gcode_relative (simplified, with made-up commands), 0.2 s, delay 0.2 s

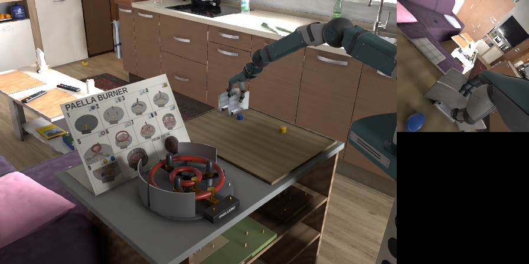R 729 350 74, 2 -3 -100, 87 49 0, 34, tips 15 23 124, 21 71 125, 4 72 125. Base. Camera -802 927 751, 86 -23 -46, -25 -97 1

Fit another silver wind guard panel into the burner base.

G91 G1 X0.0 Y0.0 Z0.0 A0.0 B0.0 C0.0 S22.3
M100 (thumb) 0.1 1.7 0.0
M100 (index) 0.0 -2.3 0.0
M100 (middle) 0.0 -2.3 0.0
